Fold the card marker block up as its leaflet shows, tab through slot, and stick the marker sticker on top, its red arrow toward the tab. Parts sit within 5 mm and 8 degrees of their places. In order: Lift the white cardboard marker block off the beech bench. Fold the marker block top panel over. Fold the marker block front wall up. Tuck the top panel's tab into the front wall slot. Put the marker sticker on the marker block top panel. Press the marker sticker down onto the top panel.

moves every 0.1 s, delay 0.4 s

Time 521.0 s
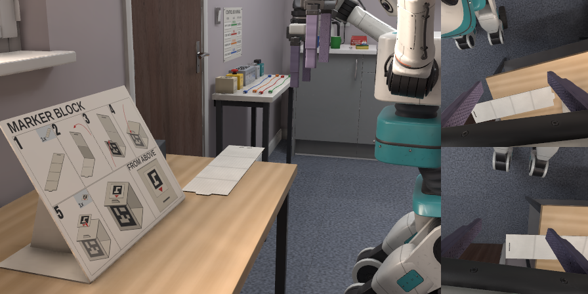C515 R559558642500600500462500408128e601503703 L558536569500600500462500408128e590486503

hold
R500500499498501500500 L498503500500499500500
R499500498496503500494 L496507500501497500500
R498500496492506500500 L493512499502493500500
R497499494488508499490 L489517498502490500500
R496499494486510499500 L487521499502489500500
R495499494485511499490 L486522499502488500500
R496499493485511498500 L486521499502487500500
R495499493485511497496 L486520499502487500500
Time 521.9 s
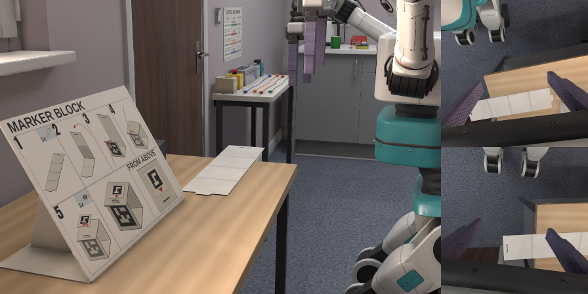C515 R558558640500600491456492411128e601504706 L556540569500600502469502405128e589487502

R495499494485511497500 L486520500502488500500
R495499494485511497496 L486519500502488500500
R495498494486511496500 L486518500502488500500
R495498495486511496497 L486518500501488499500
R495499495486511496500 L486518500501488499500
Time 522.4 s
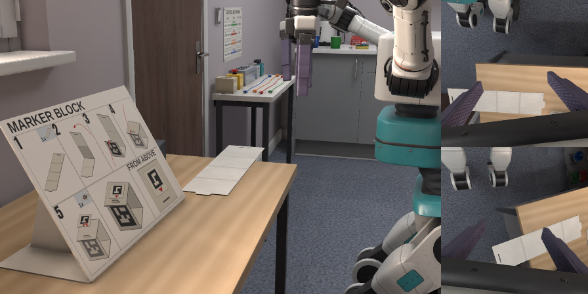C515 R556558636499593463437471428110e605512715 L548552568500600506493506400128e586491500

R495499495486511495496e510512512 L485517501501488500500
R494499495486512494500 L485517501501488500500
R493499496487512494496 L485516501501488500500e494496507
R494499497487511495500 L485515502501488499500e494495509
R494499497487511494496 L485515502501488499500
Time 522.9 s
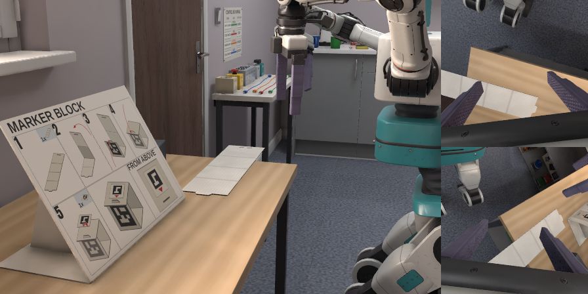C515 R553557633495578438420459456099e610522724 L539563568500600508519508402128e582492501

R493499497486511493500 L485515503500488499500
R493499496486511494497 L485515502500488500500
R494500497487511493500 L485514502500488500500
R494499498487511493496 L485514502500488499500
R492500498487511493500 L485514503500488499500
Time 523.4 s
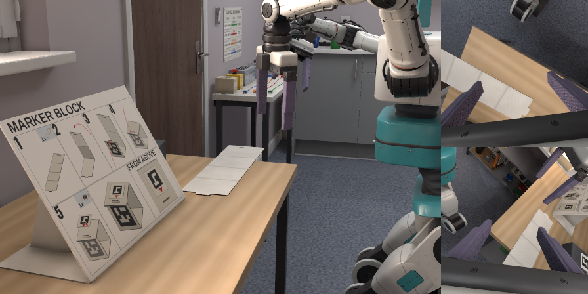C515 R549556631488561422408463486091e615530730 L531572569500600509541509409128e577490506

R492500498487511493496 L485513504500488499500e485506506
R492500499487511492500 L484512504499488500500e484507506
R492500499487510492496 L484513504499488500500e485506508
R492501500487510492500 L484512504499488499500e485507507
R492501499487511492497 L484512504500488499500e484509506
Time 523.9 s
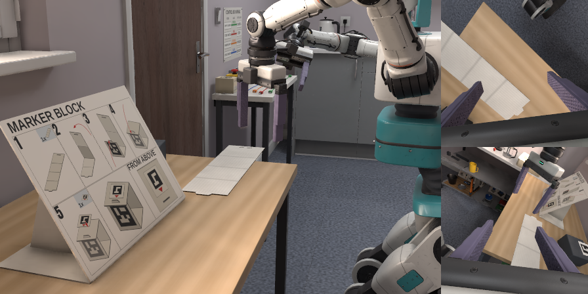C515 R546556630478544413404474511080e619537733 L523580570499600509560507420128e572489510

R492501499487511492500 L484512504499488500500e485510506
R492501500487510492496 L484511504499488500500e485511507
R491501501487510492500 L484510505499489500500e486508511
R491501501487510492496 L483510506499489500500e486506513
R491501502487510492500 L483510506498488499500e485509512
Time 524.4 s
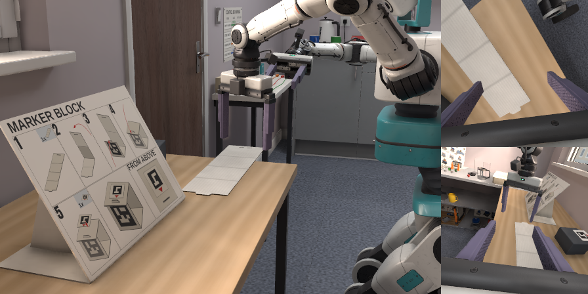C515 R541556629465527410407496535073e623544735 L514587573499600507577505436128e562494515

R491502501488510492496 L483510505498488499500e485511511
R491503501488511492500 L483510506498488500500e486512511
R492502502487510492500 L483509506498489500500e487512511
R493502502489508493500 L486507505498491500500e490509510
R494502501493506496500 L490505503498493500500
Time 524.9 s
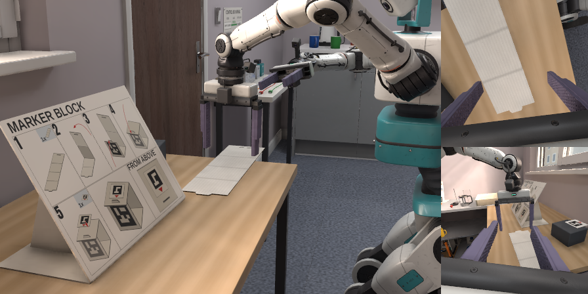C515 R535557630449510415418524552061e627551736 L504593576500600503591501458128e552500522

R497501500496504498500 L494503502499496501500
R499500500
hold
R500500500
hold
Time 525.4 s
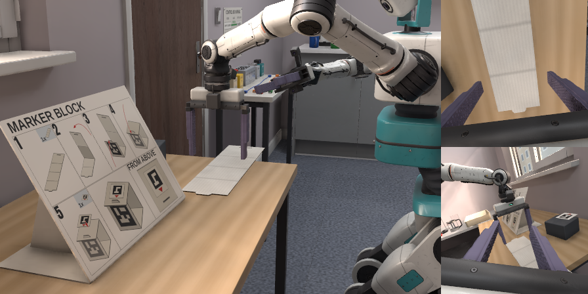C515 R532558630438502421429542557061e627555736 L497596578500600500596500473128e547504528

L500502501
L501507503
L502514506
L502520509
L502522509
L501522508
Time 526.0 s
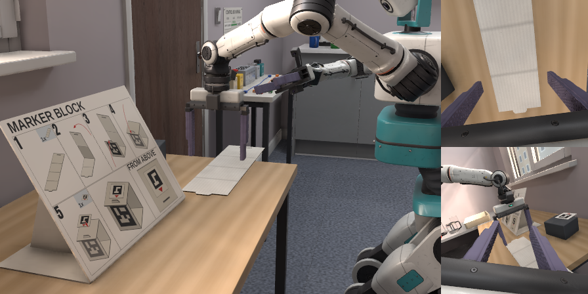C515 R532558630438502422429542557061e627555736 L497597578500600500596500472128e547504528

L501519505
L500515502501499500500
L500511501
L500507500500500500500
L500504500
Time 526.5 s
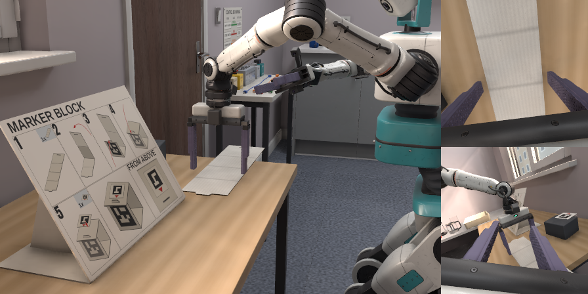C515 R532558630438502422429542557061e627555736 L498609583500600499596500472128e543508533

hold
hold
L500501500500500500483
hold
hold
hold
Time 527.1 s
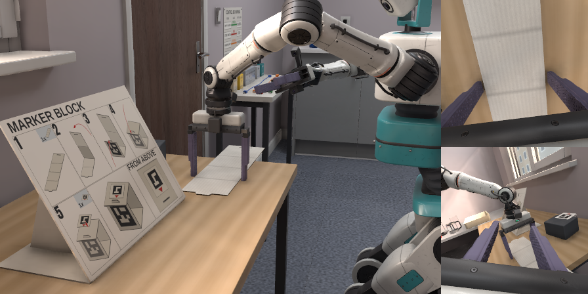C515 R532558630438502422429542557061e627555736 L498612583500600500596500473128e542509534

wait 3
L500501499500500500491
hold
hold
R498501501498502498497 L500495500
R495503502495504497500 L500488499
R492504502492507495500 L500479498500499500500
R490505504490510493500 L500472496500498500500
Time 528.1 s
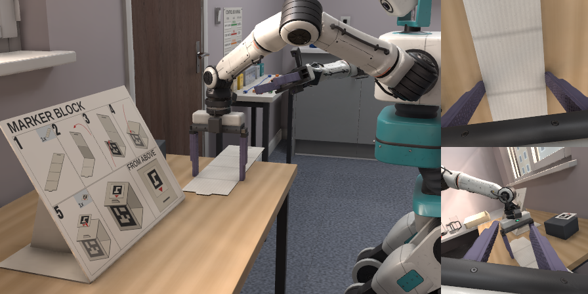C515 R532558630438502422429542557061e627555736 L498613583500600500596500473118e542509533

R489506504489511493500 L501470492500496500500
R488507504488511492496 L501472489500494500500
R488507505487511492500 L501474488500493499500e509493487
R488507505488512493500 L502476488500492499500e507497486
R488507505488512494500 L502478490500492500500e507497488
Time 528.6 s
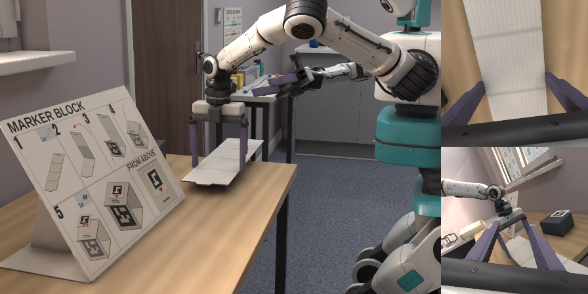C515 R529560632430499428439554559058e627558735 L498604582500600500597500474118e545506531

R489507505487512494496 L501480491500493500500
R489507506487512494500 L502482492499493500500
R489507505487511494500 L502484493499492500500
R489508505487511494500 L503486495500492500500
R488508506487512495496 L503487497500493500500
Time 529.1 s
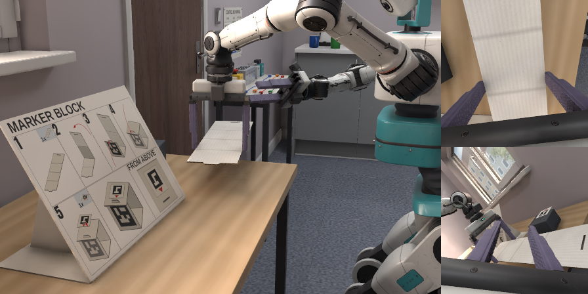C515 R521564634415495448463576553050e623570729 L499588575500600500599500489118e551501523

R488508506488512496500 L503489497500493499500
R489508506488512496500 L503491498500492499500
R489508506487513496500 L503493500500492500500
R490508506487513496497 L504495502500492500500e501501497
R490508506487513497500 L504496504500492500500
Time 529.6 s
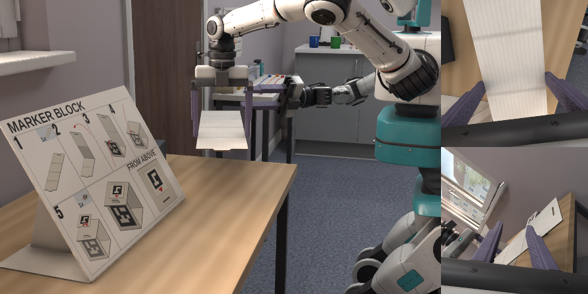C515 R515568637405495469483591538046e619582720 L501580572500600500600500504118e554498521

R489508505487513498500 L504498504500492500500
R489508506488513498500 L505498506500493500500
R491508506489512499497 L505499507500493500500e499501500
R493506505491510500500 L504500506500494500500
R496505503494507499500 L503501505501496500500
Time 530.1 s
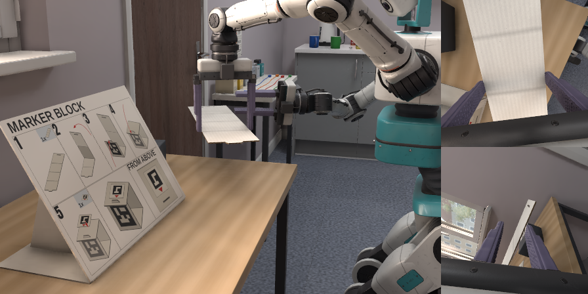C515 R509573641400498494497599516043e614593705 L502577573500600500598500520118e555497521

R498503501
hold
R500500500
hold
R499500500500500500497
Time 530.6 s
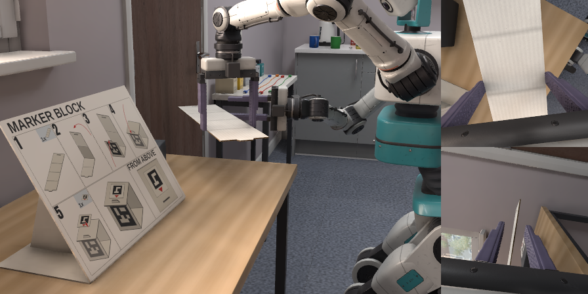C515 R505576643401500512500600500040e612598694 L505577576500600500595500530118e555497522

R496500501
R492499501
R486499501
R481500502500500500487
R478500504
R479500503
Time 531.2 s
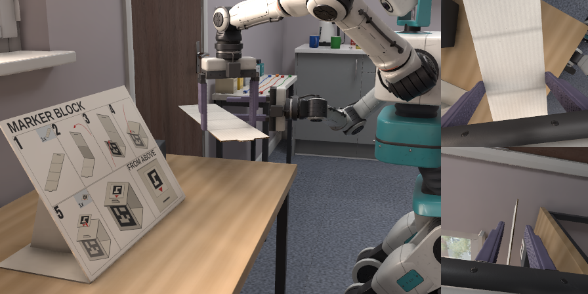C515 R503576643401500513500600500037e611597694 L505577576500600500595500530118e555497522

R485500502
R490500502
hold
R499500500500500500497
hold
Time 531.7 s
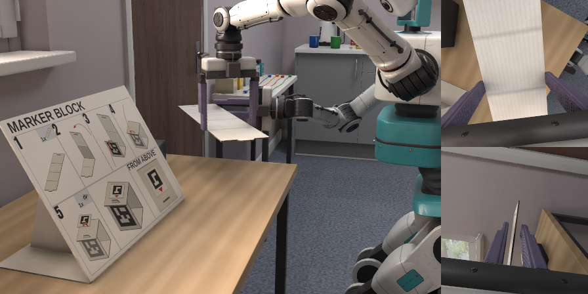C515 R492576645401500513500600500024e606595692 L505577576500600500595500530118e555497522

hold
R500500500500500500476
hold
hold
hold
hold
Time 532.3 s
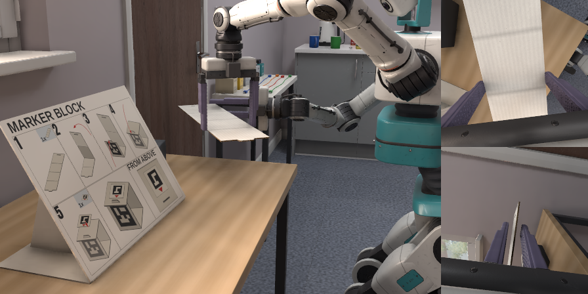C515 R491576645401500513500600500011e606594691 L505577576500600500595500530118e555497522

hold
L500500500500500500510
hold
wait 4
R499500500499500500500 L499499499501500501500
R498500500498500500500 L497497499504500502500
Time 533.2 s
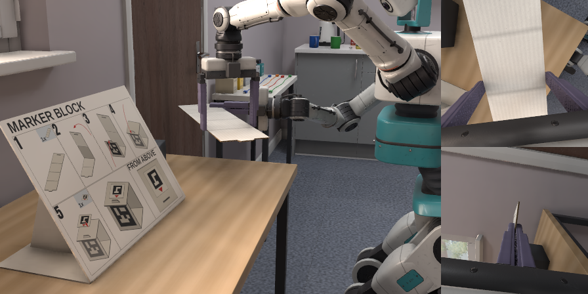C515 R491576645401500513500600500002e606594691 L505577576500600500595500530128e555497522

R496500500496501499500 L495496497508500502500
R494500501494501499500 L493495495513501504500
R492500501494501499500 L491494495516502505500
R492500501494501499500 L490493495516502505500
R493500501493502498500e494497495 L490492496516502505500
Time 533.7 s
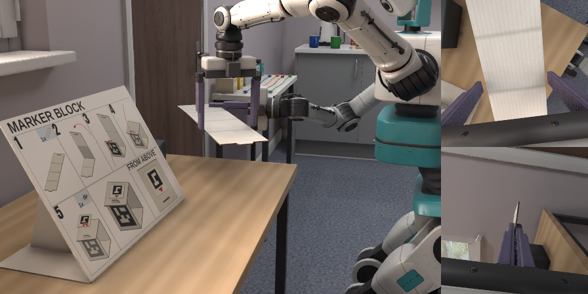C515 R490576645401501513501600497002e605594690 L503576575498600507595500530128e556498517

R493500501492502498500 L491490496517501505500
R493500501492502498500 L491486495517501505500
R494501501492501498500 L490481495517502505500
R494501500492501498500 L490477495517502504500
R494501500492502499500 L491475495517502504500
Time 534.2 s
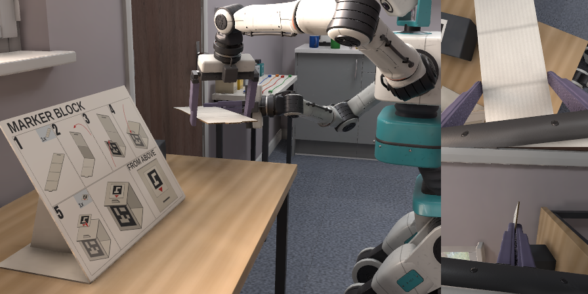C515 R486576645401506516504599484002e602593687 L498571573488592538596501527128e564511499

R495502500492502498500 L492473495517502504500
R496502499492502498500 L492471497517502504500
R496501499491502498500 L492471500517502504500
R497501499491502498500 L491472502517502504500
R498501499492501498500 L491473505517502503500
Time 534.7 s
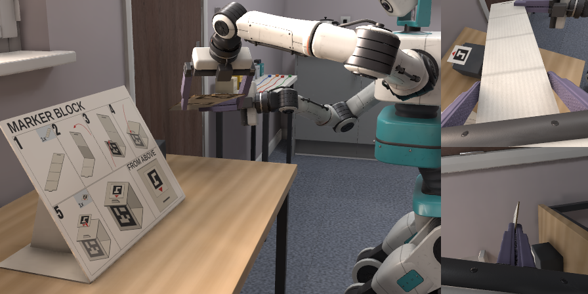C515 R482577646402512517507595469002e600593683 L493558570483573566597501524128e569524490

R498502500492502498500 L492473508518502503500
R499501499491502498500 L492473510518502503500
R499501497491502499500 L492474511517502503500
R500500498492502499500 L492474513517502503500
R501500499492501498500 L493475513518502503500
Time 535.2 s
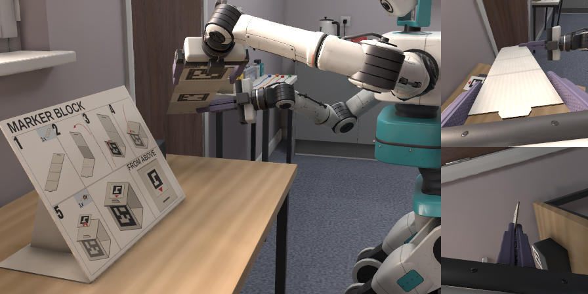C515 R481578645403518518509589455002e599592679 L489544571482549585598501521128e570528488

R501500498491501498500 L493475513518502502500
R501500498491502498500 L494476513517501502500
R501500498493502498500 L495479511515501502500
R501500499495501499500 L497485508511501501500
R501500499 L498491505506500501500
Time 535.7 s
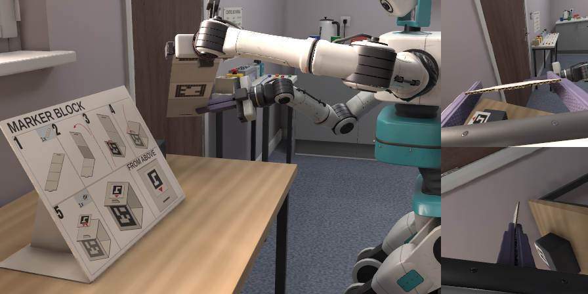C515 R481578644405525517510580440002e599593675 L485529577484517597599501517128e567528490

R501500500499500500500
L501500500501500500500
R500500500
L500500500500500500483
hold
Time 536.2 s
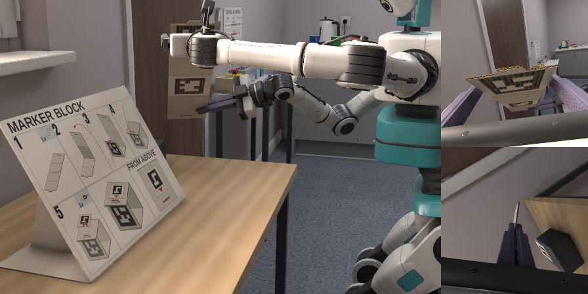C515 R481578643406529517510573433002e598593673 L482521582485497599599500515128e564528492

hold
hold
hold
hold
hold
L500500500500500500491
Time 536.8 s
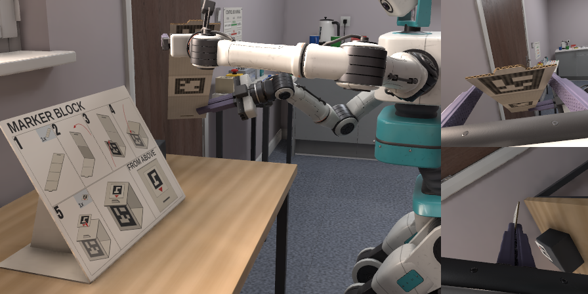C515 R481578643406529517511573433002e598593673 L483521582485496599599500515121e564529492

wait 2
R500498503503500501500 L500502500
R499495507507500501500 L500504500499500499500
R499491510512500502500 L500507500498500499500
R500488513516500502500 L500509500
R500486513517500502500 L500510500498501499500
R500486511518500502500 L500511501497501499500
R500485509518500503500 L501511502
